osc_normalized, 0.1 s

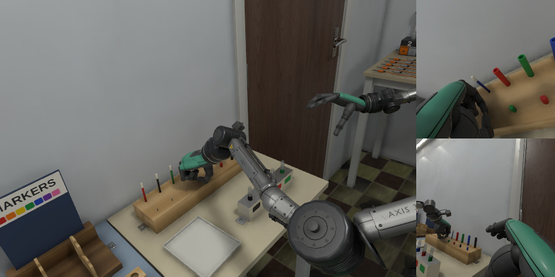R 488 -127 141, 31 79 -53, 69 19 70, 96, tips 15 -12 123, 21 106 124, 4 106 125, -13 107 122, -28 104 102. L 668 280 55, 10 4 -99, -95 -28 -11, 0, tips 17 -36 106, 19 -53 108, 7 -43 71, -9 -40 64, -22 -40 58. Base. Camera 114 709 610, 64 -57 -51, -70 -70 -10

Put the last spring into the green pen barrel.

[0.000, 0.000, 0.000, 0.000, 0.000, 0.000, -1.00, 0.000, 0.000, 0.000, 0.000, 0.000, 0.000, 0.000, 0.000, 0.000, 0.000, 0.000, 0.000, 0.000, 0.000, 0.000, 0.000, 0.000, 0.027, 0.000, 0.000, 0.000, 1.00, 0.000, 0.000, 0.000, 0.000, 0.000, 0.000, 0.000, 0.000, 0.000, 0.000, 0.000, 0.000, 0.000, 0.000, 0.000, 0.000, 0.000, 0.000]
